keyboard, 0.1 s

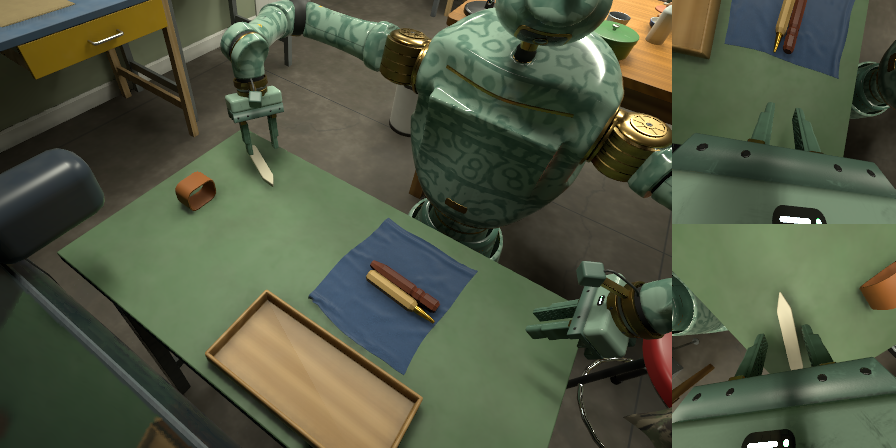R -128 593 725, 12 96 -24, -89 0 -47, 49. L 350 545 280, -41 86 29, 59 0 81, 26. Base. Camera 1505, 5 76 64, 100 -7 0

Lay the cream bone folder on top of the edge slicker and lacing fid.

-
